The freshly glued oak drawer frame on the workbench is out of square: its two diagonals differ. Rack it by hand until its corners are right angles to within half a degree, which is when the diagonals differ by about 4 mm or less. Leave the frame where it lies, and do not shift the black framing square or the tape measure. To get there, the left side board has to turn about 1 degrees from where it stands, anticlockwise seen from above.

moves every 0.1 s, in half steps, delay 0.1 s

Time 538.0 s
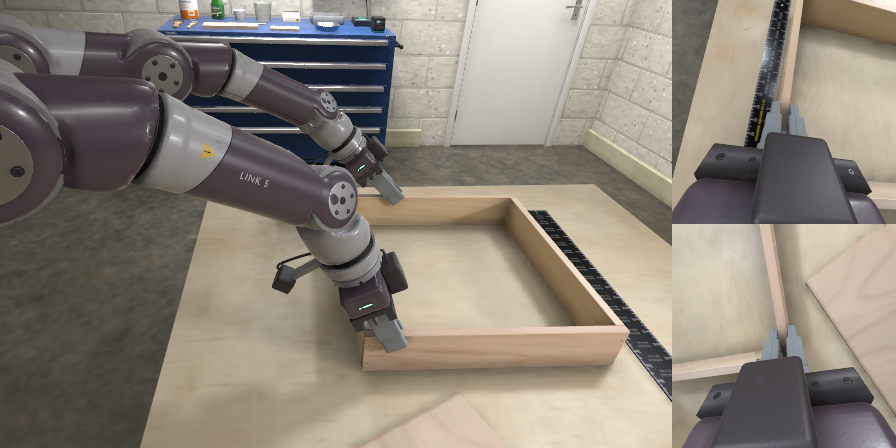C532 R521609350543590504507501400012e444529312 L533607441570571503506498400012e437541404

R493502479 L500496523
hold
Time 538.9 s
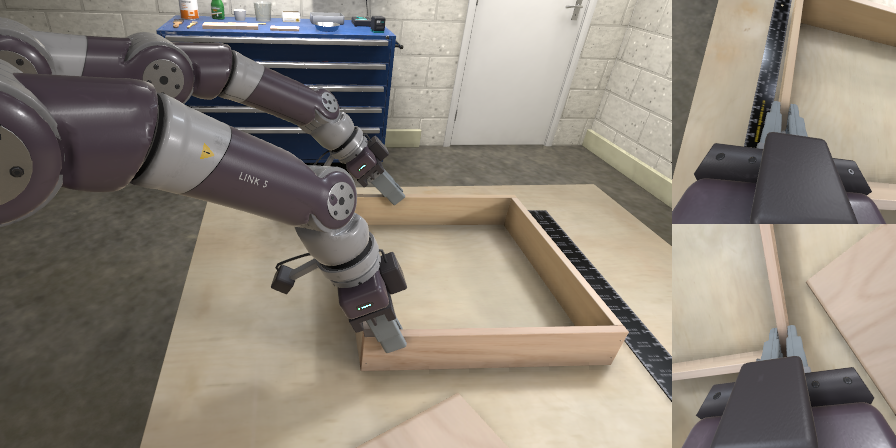C532 R521609351543590504507502400012e444529312 L533607441570571503506498400012e437542404

R493502479
hold
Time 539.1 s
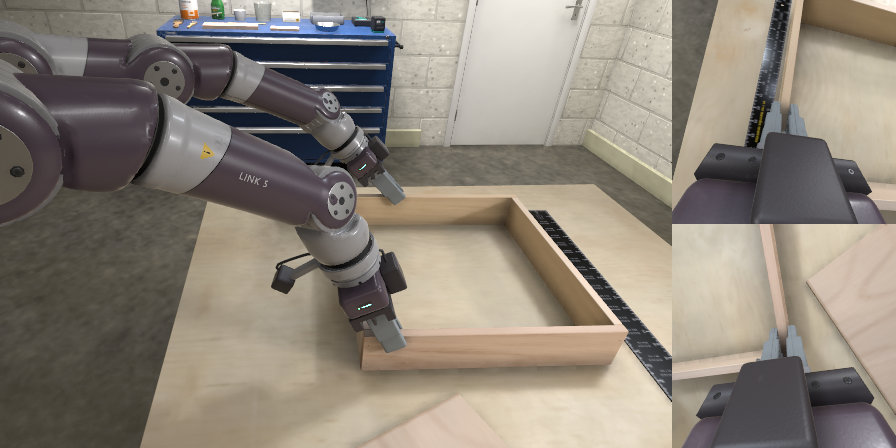C532 R521609351543590504507502400012e444529312 L534607441570572503506498400012e438543404

hold
R495500486496500502500 L497496510505498497500
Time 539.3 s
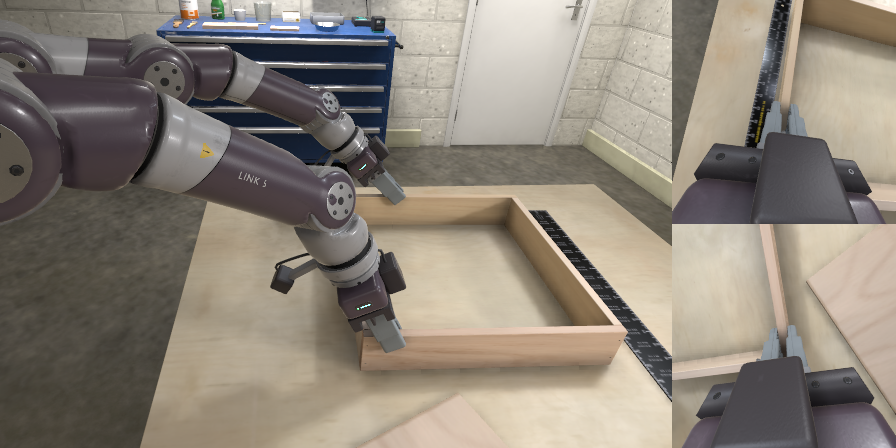C532 R521610351543590504507502400012e444529312 L534607441570572503506498400012e438543404

R495498493496502502500 L496496499505500497500
R497498495 L495496496504502498500
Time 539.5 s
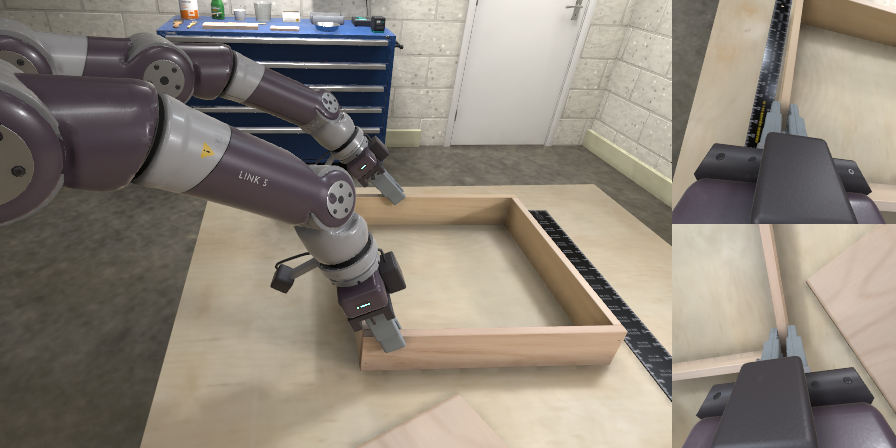C532 R521610351543590503506501400012e444529312 L534607441570571503506499400012e438542404

R497498495499502502500
hold
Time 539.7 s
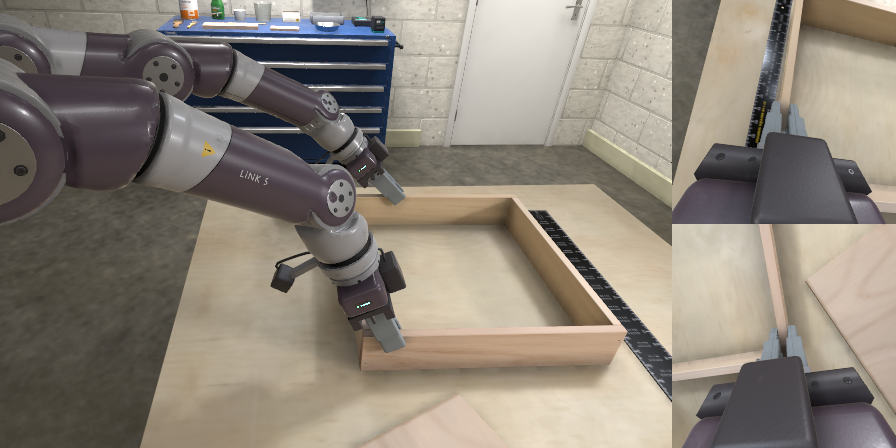C532 R521610351543590503506500400012e444529312 L534607441571571504506500400012e437541404

hold
R495498496500502503524 L497496498500502500524
hold
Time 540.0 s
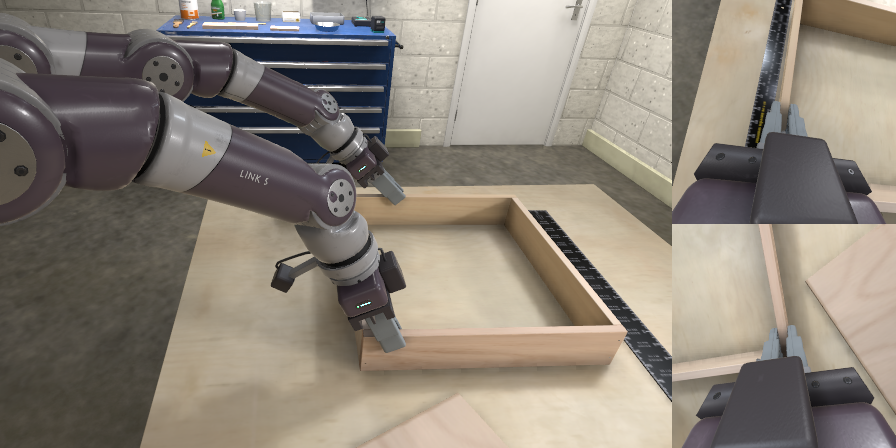C532 R521610351543590503506500400012e444529312 L534607441571571504506500400017e437541404

hold
hold
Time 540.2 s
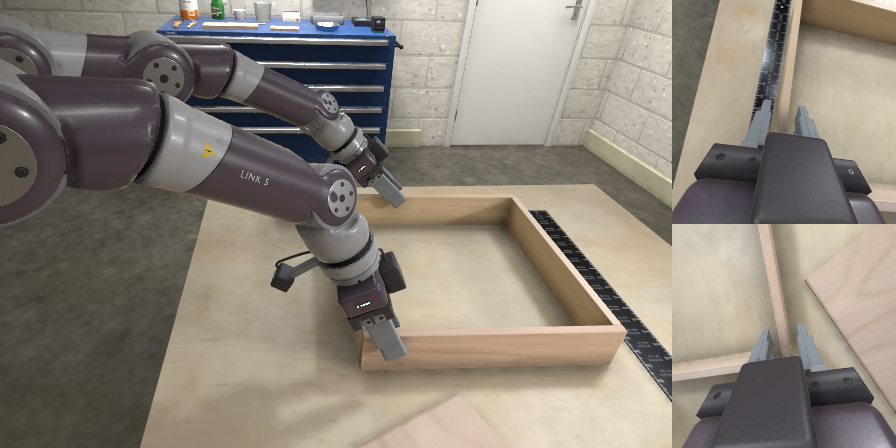C532 R520610351542591502506500400036e444529312 L534607441570571504506499400036e437542404

R498486496500500500510 L495484496501500498510
R497464495 L494462495
